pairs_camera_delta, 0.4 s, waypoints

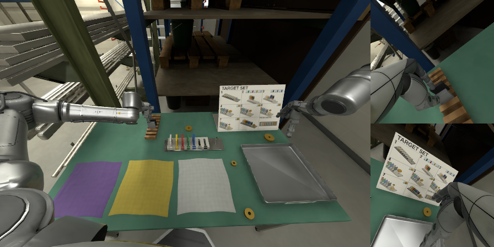R 433 3 544, 0 72 70, 31 -66 68, 104, tips 9 -10 133, 25 112 135, 7 113 135, -11 113 131. L -226 -30 783, 1 71 70, -1 70 -71, 8, tips 16 -33 134, 16 -68 136, 6 -47 80, -11 -44 71. Base. Head 10 44. Camera 635, 0 -72 -70

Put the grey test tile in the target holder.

R: position x=+0 y=+0 z=+0 | L: position x=+0 y=+11 z=+11 rotation rx=+0.2 ry=-0.1 rz=+0.1 thumb thumb_x=+0 thumb_y=+0 thumb_z=-1 index index_x=+0 index_y=+0 index_z=+0 middle middle_x=+0 middle_y=+0 middle_z=+0 ring ring_x=+0 ring_y=+0 ring_z=+0 | base forward=+0 left=+0 turn_left=+0.0 | head pan=+0.0 tilt=+0.2
